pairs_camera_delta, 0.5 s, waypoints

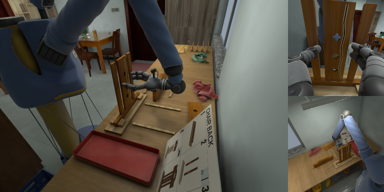R -78 -88 778, -93 -15 33, 36 -54 77, 91, tips 0 -58 176, 15 56 178, -15 56 178. Base. Camera 587, -6 -83 -55

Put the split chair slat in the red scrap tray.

position x=-21 y=-4 z=+8 rotation rx=+0.0 ry=+0.1 rz=+0.0 grip=+1 thumb thumb_x=+0 thumb_y=-1 thumb_z=+0 index index_x=+0 index_y=+0 index_z=+0 middle middle_x=+0 middle_y=+0 middle_z=+0
